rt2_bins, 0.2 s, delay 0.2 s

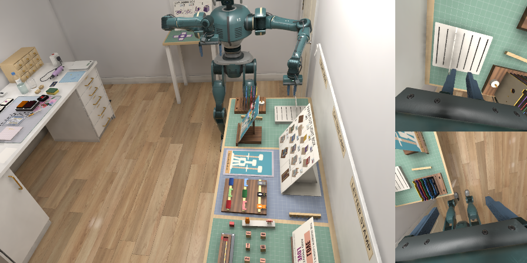R 407 -88 407, 0 0 -100, 0 -100 0, 110. L 504 410 166, -1 -1 -100, 0 -100 1, 25. Base. Camera 2141 245 1283, -73 -22 -65, -17 98 -13

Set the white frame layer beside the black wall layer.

0 128 128 128 128 128 128 0 130 132 125 128 128 128 198 128 128 128
